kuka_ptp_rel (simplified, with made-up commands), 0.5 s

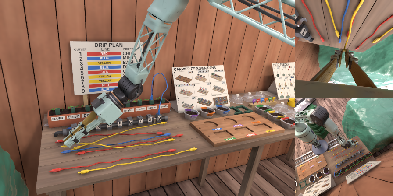R joints 54 63 94 102 43 27, 779 -642 79, 78 6 -62, -10 100 -2, 11. Torso joints 266. Base. Camera 774 166 602, -35 -85 -38, -93 36 6

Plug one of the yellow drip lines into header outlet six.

PTP_REL {A1 0.82, A2 -2.44, A3 -7.00, A4 -34.19, A5 -2.83, A6 18.94}
GRIP(0.0)
